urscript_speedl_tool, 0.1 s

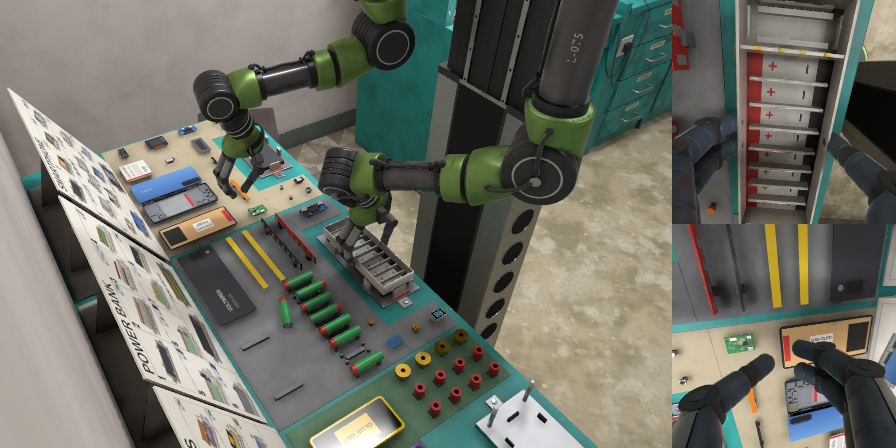R -202 766 967, -18 98 -9, -80 -20 -56, 16, tips 0 -17 145, 12 16 147, -12 16 147. L 77 826 844, 0 100 0, 83 0 56, 72, tips 0 44 145, 12 -45 146, -12 -45 146. Base. Camera 1670, 1 67 74, 100 -2 0

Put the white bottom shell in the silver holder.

speedl(in_tool([0.000, 0.000, 0.000, 0.00, 0.00, 0.00]), a=5) # right
rq_move(222) # right
set_thumb([0.000, 0.000, 0.000]) # right
set_index([0.000, 0.000, 0.000]) # right
set_middle([0.000, 0.000, 0.000]) # right
speedl(in_tool([0.000, 0.000, 0.000, 0.00, 0.00, 0.00]), a=5) # left
rq_move(139) # left
set_thumb([0.000, 0.000, 0.000]) # left
set_index([0.000, 0.000, 0.000]) # left
set_middle([0.000, 0.000, 0.000]) # left
set_base([0.000, 0.000, 0.00])
